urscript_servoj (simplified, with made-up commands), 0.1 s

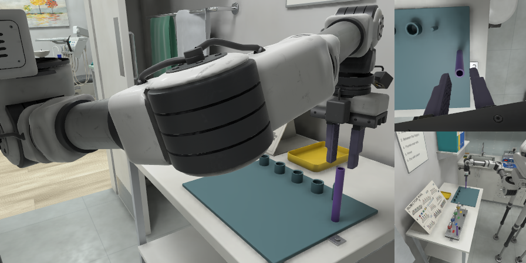R joints 82 101 -81 96 -78 98 13, 673 -286 131, 0 0 -100, 4 -100 0, 28. Torso joints 612. Base. Camera 155 -544 370, 57 76 -32, 79 -61 -5
servoj([1.4388, 1.7625, -1.4116, 1.6730, -1.3654, 1.7102, 0.2185])
rq_move(190)
set_torso([0.612])
set_base([0.000, 0.000, 0.0000])

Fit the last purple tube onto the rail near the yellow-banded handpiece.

servoj([1.4387, 1.7565, -1.4181, 1.6780, -1.3722, 1.7034, 0.2215])
set_base([0.000, 0.000, -0.0001])
